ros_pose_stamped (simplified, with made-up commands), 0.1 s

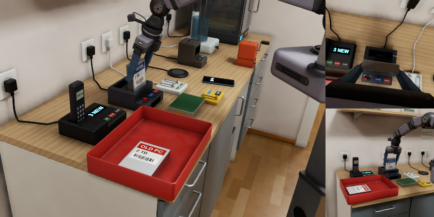R 447 517 119, 22 21 -95, 70 -71 0, 102. Camera -683 869 589, 82 -34 -46, -35 -93 6
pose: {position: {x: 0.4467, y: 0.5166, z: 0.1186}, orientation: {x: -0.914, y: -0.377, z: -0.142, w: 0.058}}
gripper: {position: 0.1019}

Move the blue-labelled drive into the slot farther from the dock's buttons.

pose: {position: {x: 0.4464, y: 0.5164, z: 0.1205}, orientation: {x: -0.912, y: -0.376, z: -0.153, w: 0.060}}
gripper: {position: 0.0878}
